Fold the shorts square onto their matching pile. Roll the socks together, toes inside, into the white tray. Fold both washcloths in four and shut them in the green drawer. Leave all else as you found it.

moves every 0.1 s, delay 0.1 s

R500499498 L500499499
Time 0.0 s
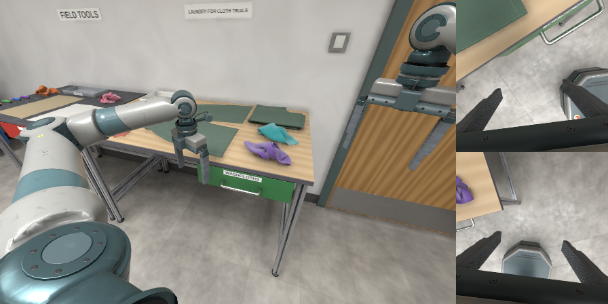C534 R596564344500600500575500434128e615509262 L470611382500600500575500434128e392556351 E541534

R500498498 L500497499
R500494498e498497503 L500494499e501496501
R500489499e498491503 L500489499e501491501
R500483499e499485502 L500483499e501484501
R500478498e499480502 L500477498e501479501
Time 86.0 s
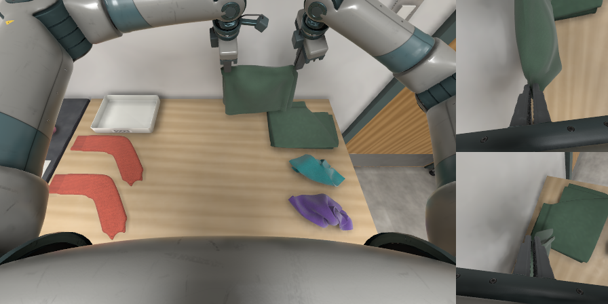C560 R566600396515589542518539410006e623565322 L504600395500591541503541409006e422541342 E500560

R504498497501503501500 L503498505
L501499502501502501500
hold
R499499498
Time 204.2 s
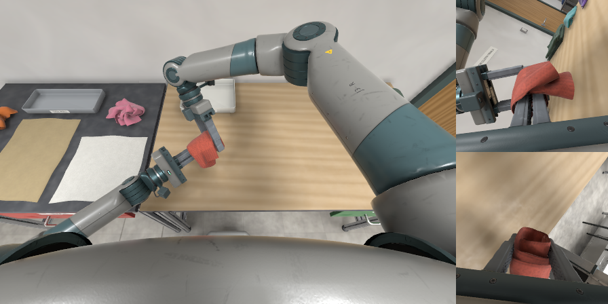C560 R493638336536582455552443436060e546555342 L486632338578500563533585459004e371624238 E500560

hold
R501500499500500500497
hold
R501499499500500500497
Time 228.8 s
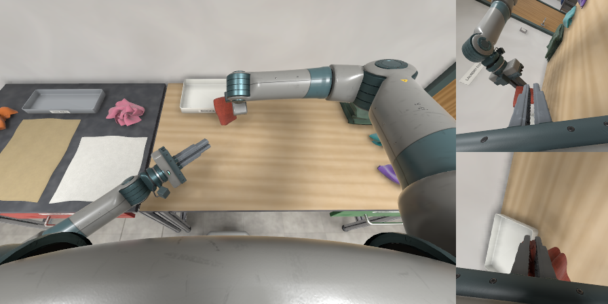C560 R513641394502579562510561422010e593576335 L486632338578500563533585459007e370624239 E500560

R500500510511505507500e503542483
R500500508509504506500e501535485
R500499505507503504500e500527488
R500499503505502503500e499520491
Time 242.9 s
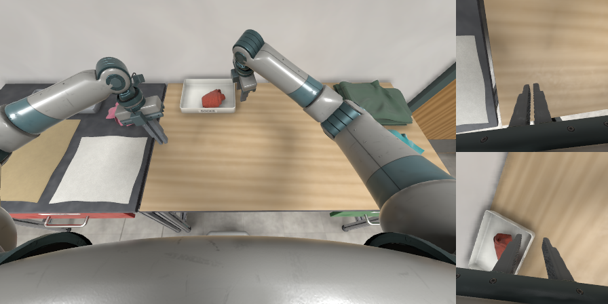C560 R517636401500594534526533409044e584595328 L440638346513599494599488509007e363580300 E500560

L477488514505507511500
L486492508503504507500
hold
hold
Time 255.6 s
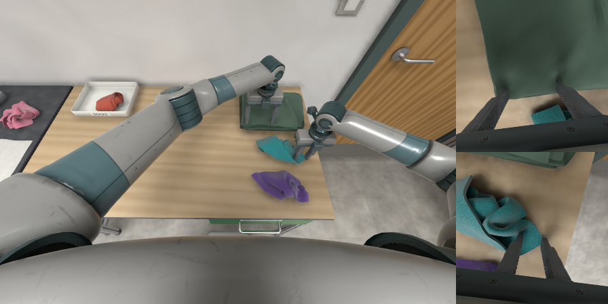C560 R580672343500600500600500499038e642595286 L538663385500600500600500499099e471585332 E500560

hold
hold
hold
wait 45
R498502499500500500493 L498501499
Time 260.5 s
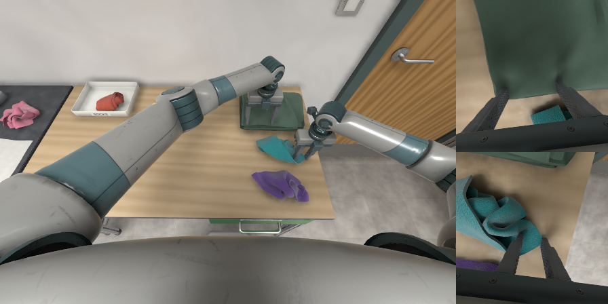C560 R580672344500600500600500499038e642596286 L538663385500600500600500499099e472586332 E500560

R497502499500500500490 L498497499
R497501499 L498491499
R497501499500500499493 L498485499
R496501499 L497480499
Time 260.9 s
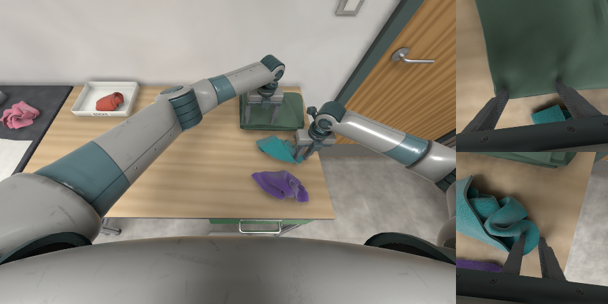C560 R580672343500600500600500499022e642596286 L538661385500600500600500499099e470585333 E500560

R496501499500500500497 L496478498500500499497
R495501499 L491479497
R496501499500500500494 L484480496500500497496
R496501499 L473481494499500496500
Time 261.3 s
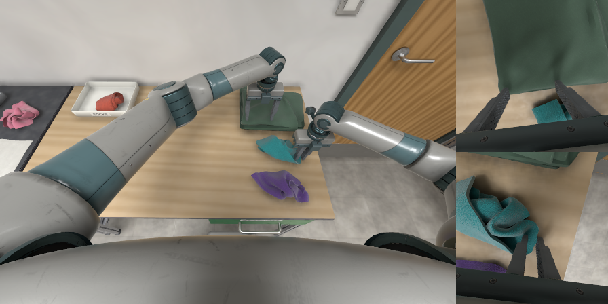C560 R578672343500600500600500499013e641596287 L536654384501600501600499499092e465584335 E500560

R496501499500500499496 L463481492499500493493e444505507
R495501499 L453481490499500492500
R496501499500500500497 L447481489500500490493
R496501498 L444482487499500489500
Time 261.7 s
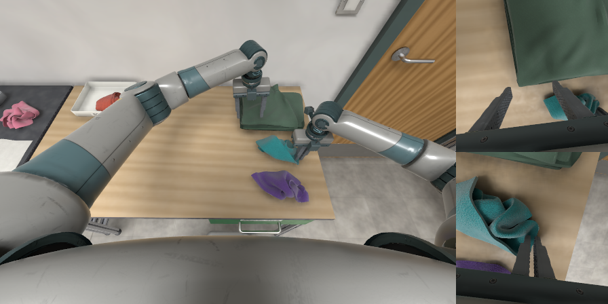C560 R578672344500600500600500499004e641597287 L522647381510600501600490499078e443586336 E500560

R496501498e498499503 L443483487499500489494
R496501498 L447485488499500490500
L452487490499500492500
R497501499500500500490 L463491491499500494500
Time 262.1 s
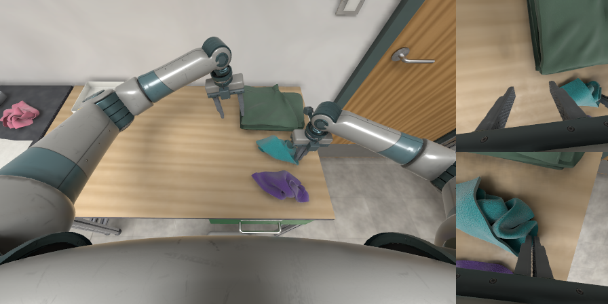C560 R577672343500600500600500499004e641596288 L504643378522598500598478499072e419590332 E500560

R498501499 L473493493499500495500
L485496496
L493498498500501499497
hold
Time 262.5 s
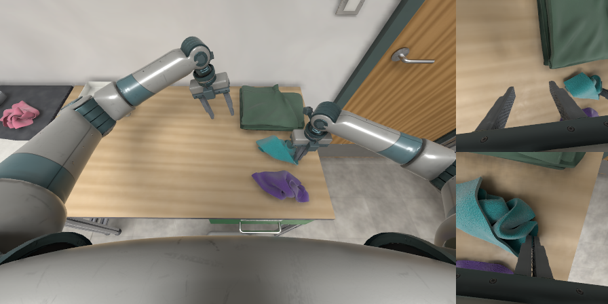C560 R577672343500600500600500499004e641596288 L497641377526597500597474499069e411591329 E500560

L499499499500500500500
hold
hold
hold
hold
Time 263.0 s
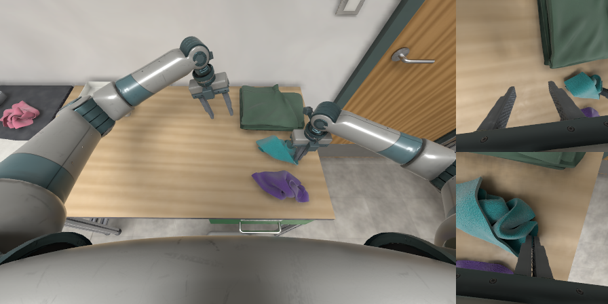C560 R577672343500600500600500499004e641596288 L497641377526597500597474499069e411591329 E500560

R499498499 L497499498
R499494499 L495499497500500498500
R499487500 L490497496500500497500
R498480500 L485496494500500495500
R498473500 L479494492500500494500
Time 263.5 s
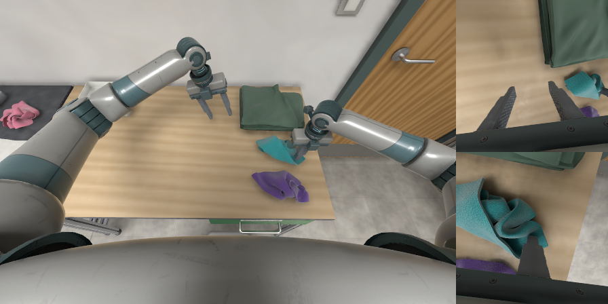C560 R576668343500600500600500499000e641595288 L494640375530596500596470499069e407591327 E500560

R498475500 L480495492500500494500
R499483499
hold
hold
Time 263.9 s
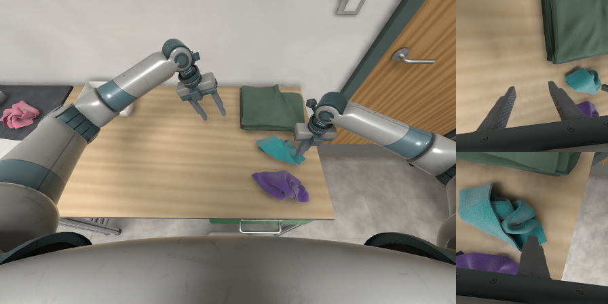C560 R577663344500600501600500499000e642593289 L490639374534594500594466499069e401593324 E500560

hold
R501499499500500500510
R503498499500500500520
R506497499
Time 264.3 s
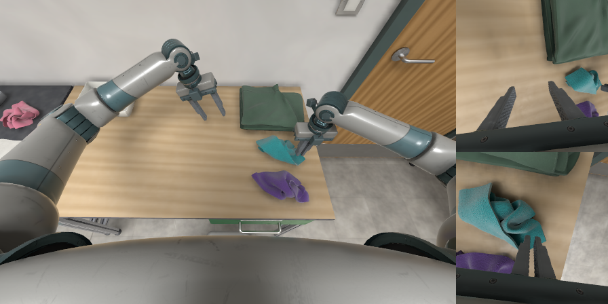C560 R577663344500600500600500499020e642593289 L490639374534594500594466499069e400593324 E500560

R509497499500500500516
R511496499
R513496499500500500514
R513496499
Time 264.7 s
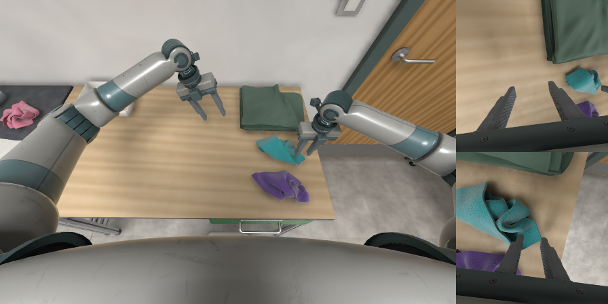C560 R580662343500600500600500499050e644591287 L490639374534594500594466499069e400593324 E500560

R511496499500500500506
R509497499
R507497499
hold
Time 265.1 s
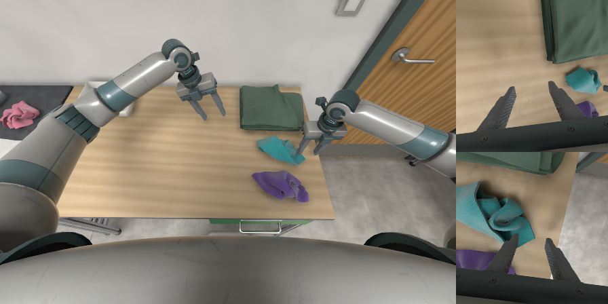C560 R584661343500600500600500499056e646589285 L490639374534594500594466499069e400593324 E500560

hold
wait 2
R498500499
R496502499
R493505499
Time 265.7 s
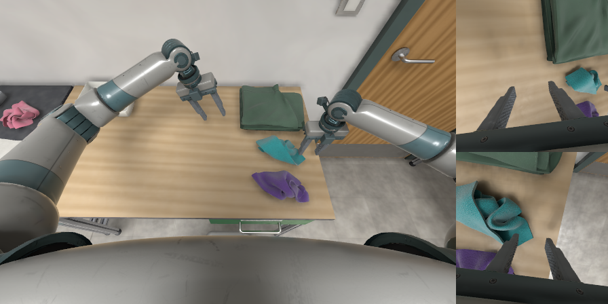C560 R584661343500600500600500499056e646589285 L490639374534594500594466499069e400593324 E500560

R490507499500500500497
R488509498
R487511498
R486512498
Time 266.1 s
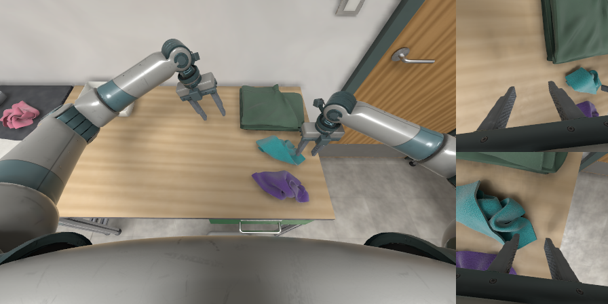C560 R581664343500600500600500499053e644592287 L490639374534594500594466499069e400593324 E500560

R487512498
R489511498
R492511499
R494509499
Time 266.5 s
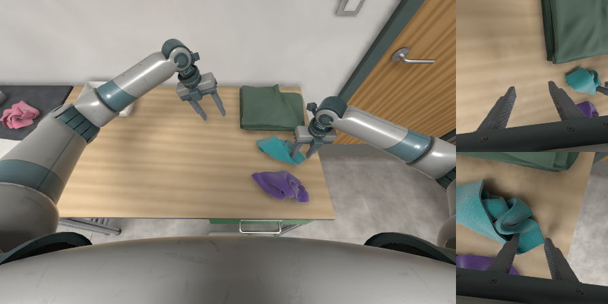C560 R577668343500600500600500499053e641595288 L490639374534594500594466499069e400593324 E500560

R496508499
R498507499
R498507499500500500497
R499505499
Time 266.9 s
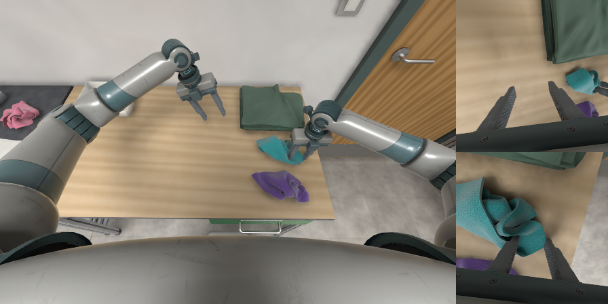C560 R576672343500600500600500499052e641597288 L490639374534594500594466499069e400593324 E500560

R499504499
hold
R499502499
hold
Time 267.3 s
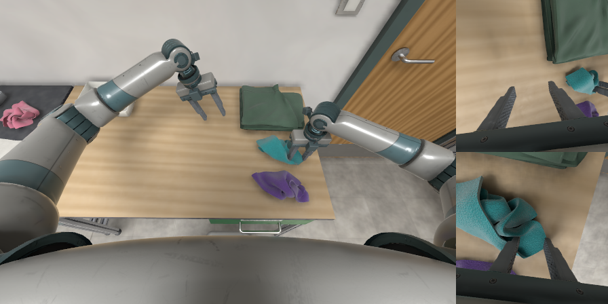C560 R576673343500600500600500499050e640597288 L490639374534594500594466499069e401593324 E500560

R499502499500500500503
hold
hold
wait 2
R499502499500500500490
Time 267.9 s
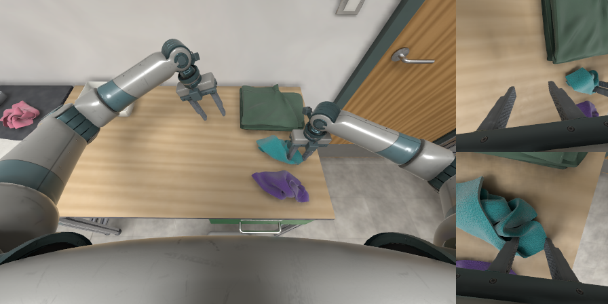C560 R576673343500600500600500499053e640597288 L490639374534594500594466499069e401593324 E500560

R499502499500500500490
R499502499500500500504
R499502499500500499504
hold
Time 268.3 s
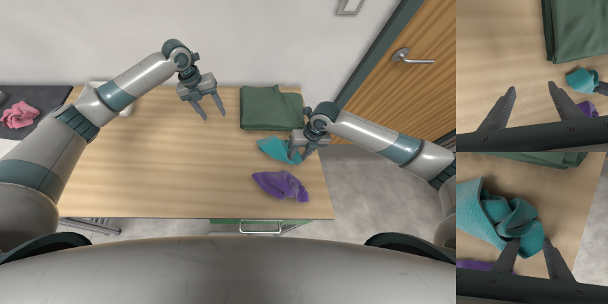C560 R576673343500600500600500499048e640597288 L490639374534594500594466499069e401593324 E500560

hold
R500502499500500500492
R499502499
R500502498500500500503
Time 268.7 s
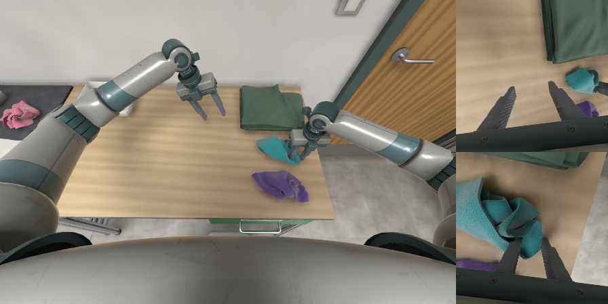C560 R576673343500600500600500499040e640597288 L490639374534594500594466499069e401593324 E500560

hold
R499502498500500500495
hold
hold
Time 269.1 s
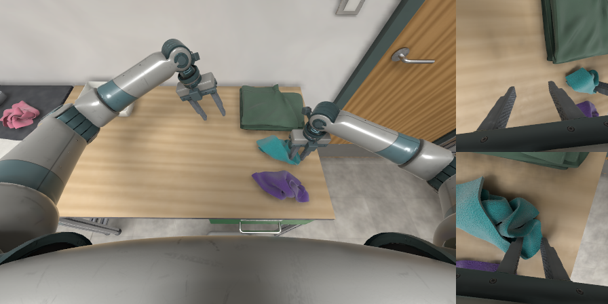C560 R576673343500600500600500499036e640597288 L490639374534594500594466499069e401593324 E500560

hold
R499502499500500500496
hold
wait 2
R499502498500500500494
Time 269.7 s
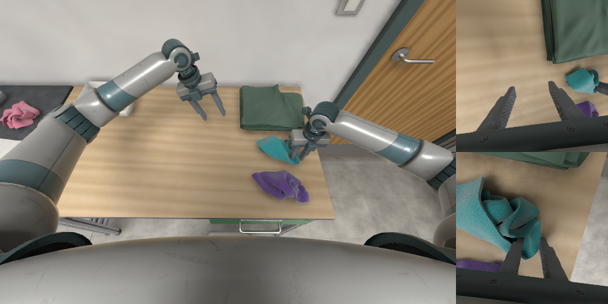C560 R576673343500600500600500499033e640597288 L490639374534594500594466499069e401593324 E500560

hold
R499502498
hold
R499502498500500500495
R498502498
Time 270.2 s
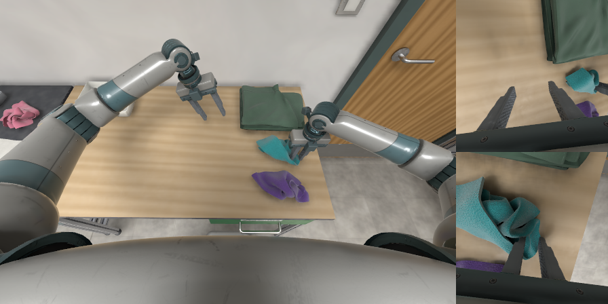C560 R575673343500600500600500499022e640597288 L490639374534594500594466499069e401593324 E500560

hold
hold
R499502498500500500496
R498502498
hold
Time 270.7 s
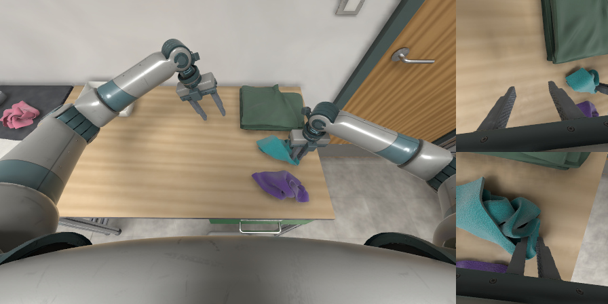C560 R575673343500600501600500499018e640598288 L490639374534594500594466499069e401593324 E500560

hold
R499502499499500500494
hold
R499502499
hold
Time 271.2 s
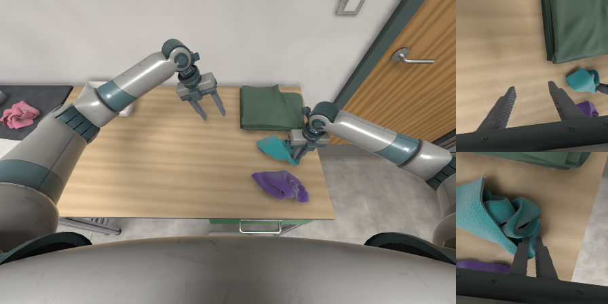C560 R575673343500600500600500499013e640598289 L490639374534594500594466499069e401593324 E500560

hold
R499502498500500500496
R498502498
hold
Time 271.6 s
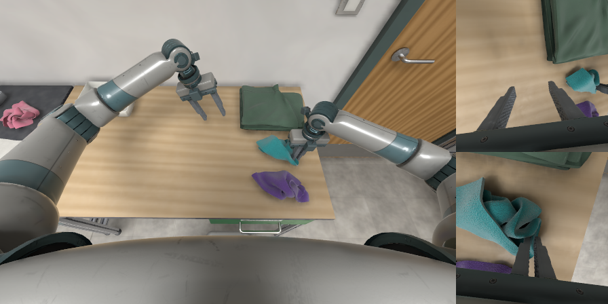C560 R575673343500600500600500499009e639598289 L490639374534594500594466499069e401593324 E500560

hold
R499502498500500500497
R498502498500500500504
R498502498500500500490
hold
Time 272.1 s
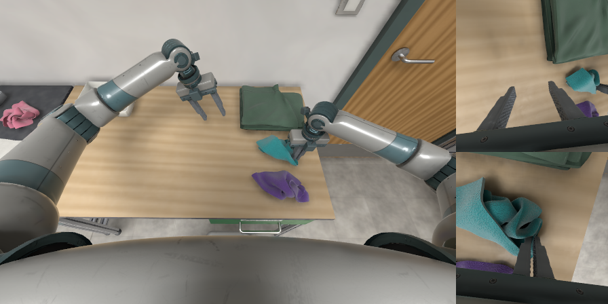C560 R575673343500600500600500499006e639598289 L490639374534594500594466499069e401593324 E500560

hold
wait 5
R498500498 L498498499500500499500
R498498498 L495498498
R498494499 L491497496500500497500
